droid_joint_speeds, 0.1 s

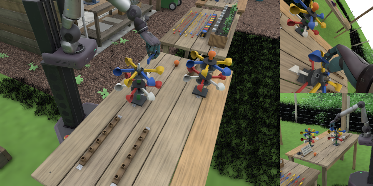R joints -15 16 -21 105 -20 24 25, 568 -60 298, -1 -14 -99, 97 -25 3, 7, tips 15 36 124, 23 58 126, 6 58 125, -10 43 56, -22 41 51. Torso joints 687. Base. Camera 695 -961 827, -15 73 -66, 97 22 2

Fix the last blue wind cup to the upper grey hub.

[-0.30, 0.06, -0.25, 0.28, -0.35, -0.24, 0.54, 1.00, 0.000, 0.000, 0.000, 0.000, 0.000, 0.000, 0.000, 0.000, 0.000, 0.000, 0.000, 0.000, 0.000, 0.000, 0.000, 0.000, 0.000, 0.000, 0.00]
